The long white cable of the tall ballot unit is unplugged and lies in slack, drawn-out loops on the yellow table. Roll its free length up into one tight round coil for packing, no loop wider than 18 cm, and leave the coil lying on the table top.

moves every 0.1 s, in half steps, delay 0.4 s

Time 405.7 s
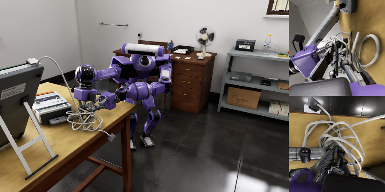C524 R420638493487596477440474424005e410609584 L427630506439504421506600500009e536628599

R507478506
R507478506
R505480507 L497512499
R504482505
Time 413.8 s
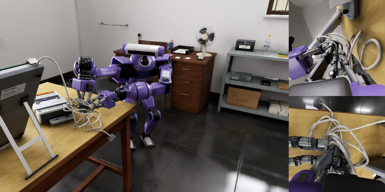C524 R418627498488596476440473425006e407606586 L425629509437502423505600499010e537629599

hold
R481500507
R474502512e483496513
R471502513e480494516
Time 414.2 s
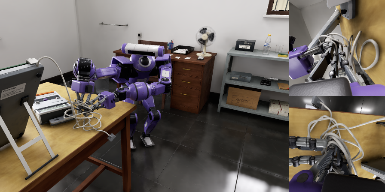C524 R417629497488596476439474425006e407607586 L425630508437503423506600499009e536629599

R469502514
hold
hold
R477502508
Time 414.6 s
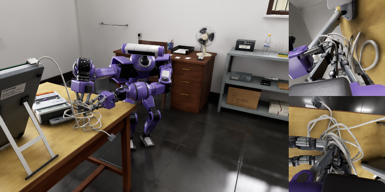C524 R416629498488596476440474425006e406606586 L424630509436503423506600499009e536629599

hold
hold
R489502500
R500502494
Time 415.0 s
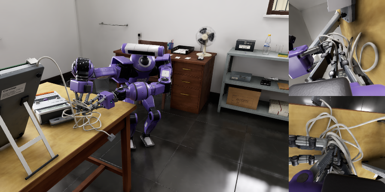C524 R415629499489596476439474425007e405606587 L423630509435503424506600499009e536629599

R509502490
R511500490
R514500491
R516500492
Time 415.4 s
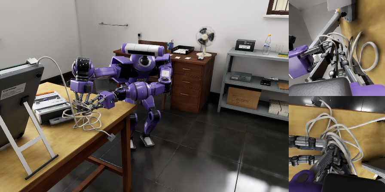C524 R416629498488596476439474425006e406606587 L424630509436503423506600499009e536629599

R511500494
hold
hold
hold
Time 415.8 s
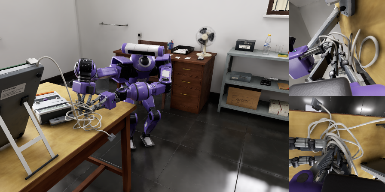C524 R419629496488597477439474425006e410606584 L426630507438503422506600499009e537629599

hold
R502500499 L497504503502500499510
L498504505502500499507
hold
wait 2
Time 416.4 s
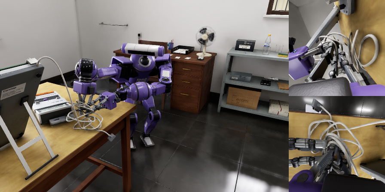C524 R420629495487597477440474424006e411606584 L427630506439503421506600500009e537629599

hold
hold
hold
L499500503500502500508
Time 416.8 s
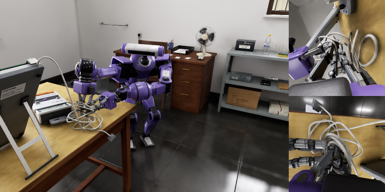C524 R420629495487597477440474424005e411606584 L427630507439504421507600500015e537628599

hold
L503502503
L505502507
L507500508
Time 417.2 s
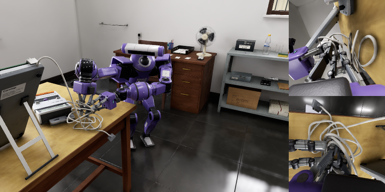C524 R420629495487597477440474424006e411606584 L427631507439504421506600500016e537629599

L510498511
L514500516
L520500520
L522498526500500500505
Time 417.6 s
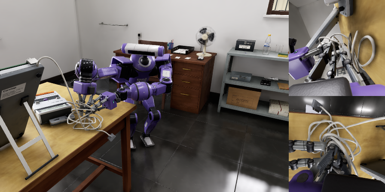C524 R420629495488597477440474424006e411606584 L427631508438504421506600500024e538629599

L526498529e540498500
L528498535e543498501
L529498538e544500503
L532498540e544502503
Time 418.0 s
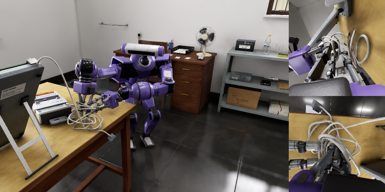C524 R420629495488597477440475424006e412606583 L430631512438504421506600500024e543630599

L531498538e544502505
L531498538e541502506
L529496538e539500507
L524498530e530502506
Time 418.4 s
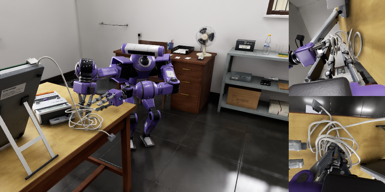C524 R420629495488597477440475424006e412605584 L436630519439504421506600500029e553630599

L511500513e514502503
Le502500499
hold
hold
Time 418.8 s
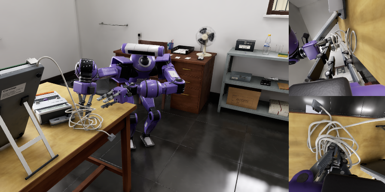C524 R420629495488597477440475424006e412606583 L443630528439504421506600500029e562630601

R507496506500504500500
R513494512499508498500
R516494513497510499500
R515494512499510498500
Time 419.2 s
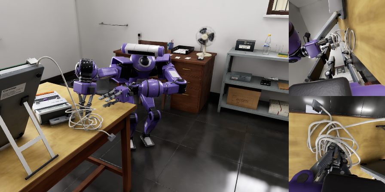C524 R420629495488597477440475424006e412606583 L445630530439504421506600500029e564630601

R515496512499510496500
R515498512499510496500
R513502512499510498500
R515504512499510498500
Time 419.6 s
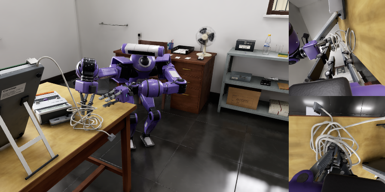C524 R422628497487596477436474428006e410606584 L444630530438504421506600500029e564630601

R515506512499510496500
R515508512499510496500
R514508510501510497500
R514508510501508497500
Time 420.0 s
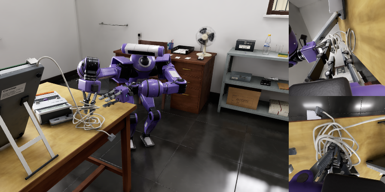C524 R426628500487596477430475433006e409607585 L444630530438504421506600500029e564630601

hold
R501502502500502500500
R500500500
hold
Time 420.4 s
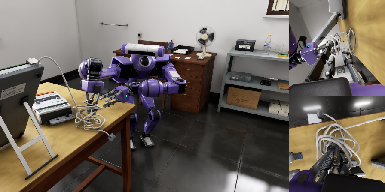C524 R429630502487596477425475439006e408609585 L444630530438504421506600500029e564630601

hold
R503506501499502498500
R503514501499504498500
R503516501500504500500
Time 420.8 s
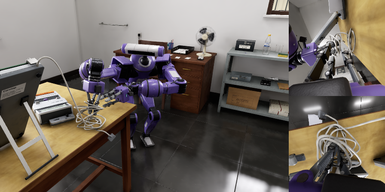C524 R430630503487597477423476441006e407609585 L445630530438504421506600500029e564630601

R503516503500504500500
R503516503499504498500
R503516501499504498500
R503516501499504498500e490500508
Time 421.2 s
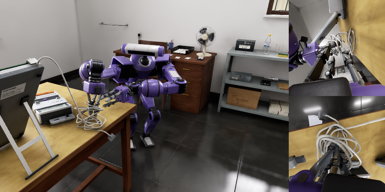C524 R430632503488597477422476442006e407610586 L445630530438504421506600500029e564630601

R503516503500504500500
R501514502500504500500
R503516501
R502514499
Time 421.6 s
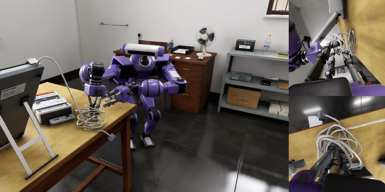C524 R431636503488597477420477445006e405612586 L444630530438504421506600500029e564630601

R503512501499502498500
R503514501
R500512500
R500508500
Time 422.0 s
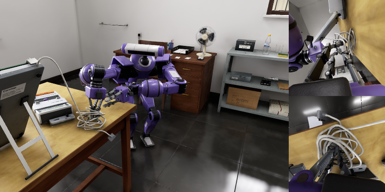C524 R431640504487597477419477447006e404612587 L445630530438504421506600500029e564630601

hold
R500500500
hold
hold
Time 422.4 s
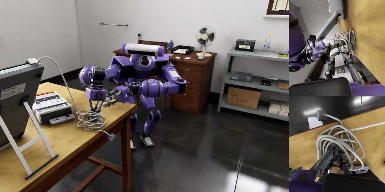C524 R432642504488597477418477447006e403613588 L444630530438504421506600500029e564630601

R496500501
R490498502
R488498502
R490496502
R494494502
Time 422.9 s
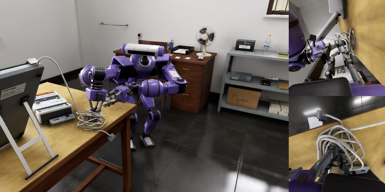C524 R432642504488597477418477447006e403613588 L445630530438504421506600500029e564630601

R496490501
R499486503
R501484504
R501484504
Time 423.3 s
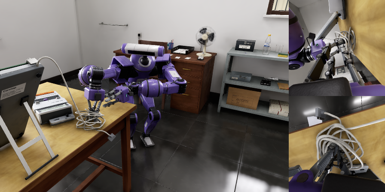C524 R429642504488597477418477447006e402613588 L445630530438504421506600500029e564630601

R503482503
R503480503
R504480505
R502480506
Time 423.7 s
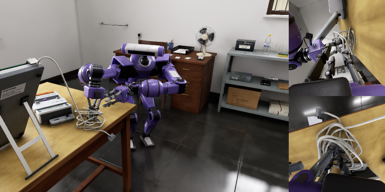C524 R429639505488597477418477447006e402612588 L445630530438504421506600500029e564630601

R502480506
R503480503
R503482503
R503488503
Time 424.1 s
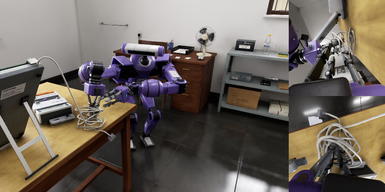C524 R430635506488597477418477447006e403611588 L444630530438504421506600500029e564630601

hold
R500500500
hold
L502500499498502501516
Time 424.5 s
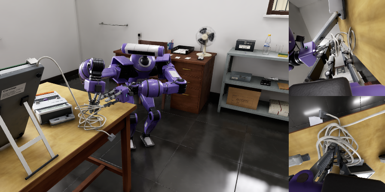C524 R430631506488597477418477447006e404610588 L445630530438504421506600500029e564630601

R500498500 L505500490496508501500
L508500480494516500500
L511498477494520500500
L511498479494522500500
L511500479494522500500
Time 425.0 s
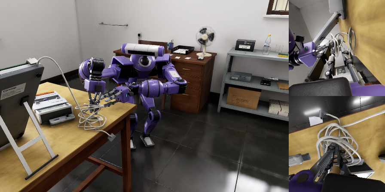C524 R430631507488597477418477447006e404609587 L445630530438504422506600500029e564631601

L511502477492520501500
L509500478492518501500
L506498481494516500500
L498498484496512501500
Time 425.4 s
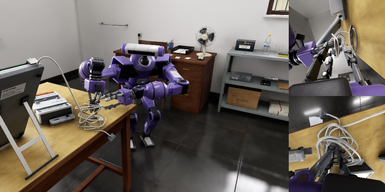C524 R430630507488597477418477447006e404609587 L447629525426500432506600494045e568631602

L492500484498508501500
L488500485
L486498486498500501500
L484498487
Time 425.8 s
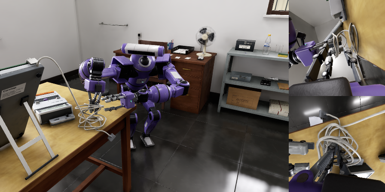C524 R430630507488597477418477447006e404609587 L448629520418496443504599488045e569634603

L485500488
L488500490501500502500
L489500493
L492500495
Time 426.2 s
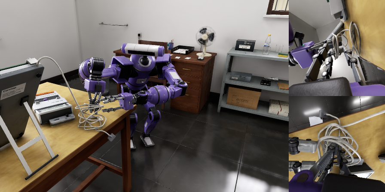C524 R430630507488597477418477447006e404609587 L446629517417495445503599487045e565635602

L493498494498498501483
hold
L496500500500500500500
L497500499
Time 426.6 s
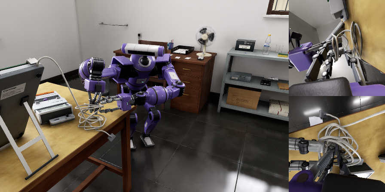C524 R430630507488597477418477447006e404609587 L443629515416495445502599487045e561635601

L497500497500500500470
L497500497
R500500500
L497498499
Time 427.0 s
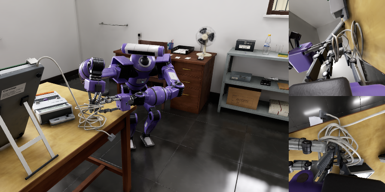C524 R430630507488597477418477447006e404609587 L442629514417494445502599486038e559636601

L497498497500500500493
L497498499500500500493
L499500498500500500495
L500500500500500500495
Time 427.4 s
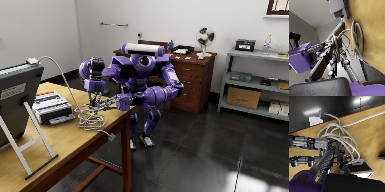C524 R430630507488597477418477447006e404609587 L441629514417494445502599486015e558636601

L500500500500500500495
hold
hold
hold
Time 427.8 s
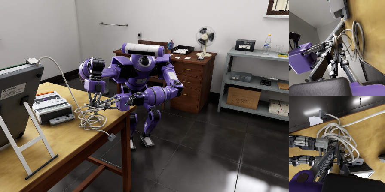C524 R430630506488597477418477447005e404609587 L441629513417494445502599486009e557636601

R501498502 L499502496
R501494502 L500506494
L500508494502500499500
R503494501 L500510496
R501492502 L499510498
R501492502 L499510498501498497500
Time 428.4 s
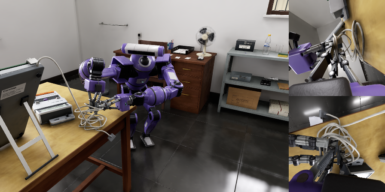C524 R430630507488597477418477447005e404609587 L441629513417494445502599486009e557636601

R501494502 L499510496
R501492502 L501512497503500497500
R501492502 L501514497
R501492502 L501514497501500497500
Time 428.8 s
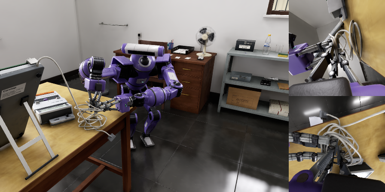C524 R431629507488597477418477447006e404609587 L441631512417495445503599487009e557636601

R499492503
hold
L502504499501500497500
hold
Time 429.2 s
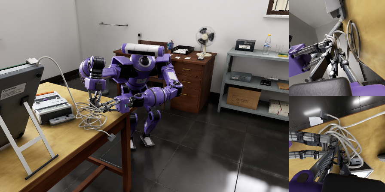C524 R431628507488597477418477448006e404609587 L441633512417497445504599488009e556636600

hold
R501494502496500508500 L502506499
R501492502490502514500
R503492503489502517500 L502504499
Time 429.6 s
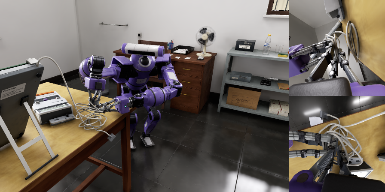C524 R431628507488597477418477448006e404608587 L440633511417497444505599488009e556636600

R501494504490502519500
R501494502490502519500
R501492502491502516500 L502504499
R501492504490502514500
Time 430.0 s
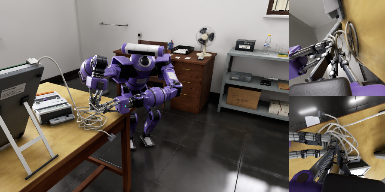C524 R431627507481594472419469450006e404608588 L440634511417498444505599488009e556635600

R503490503492502514500
R504490505495502510500 L502504499
R506488504496502508500 L502506499
R504488505498500507500e501488502
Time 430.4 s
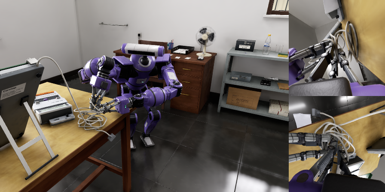C524 R432626508469588465423455455007e403609588 L440634511417498444505599489009e556635600

R505486507e503480501 L502508499
R505484507501500502500e503482501 L502508499
R505484507501500502500e503484501
R501488504501500502500
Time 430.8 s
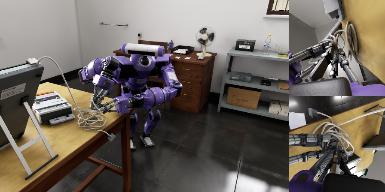C524 R432624509462584461426447458007e403609588 L440634512417497445504599489009e556636600

R501490502
hold
hold
hold
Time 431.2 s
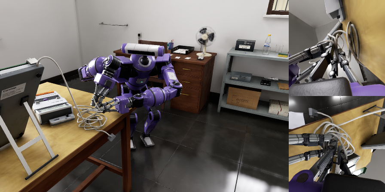C524 R433623510461583460427446459008e403606589 L440633512417497445504599489009e555636601

hold
L503518497
R501490502 L503522497
L503524497
R501488504 L503526497
R502486506 L503528497
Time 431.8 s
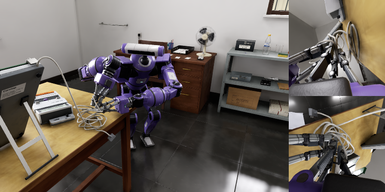C524 R433623510461583460427445459008e403605589 L440633512417497445504599489009e555636601

R505484507 L503528497
R507484508 L502528495
R510484509
R510484509e506484498 L502526495
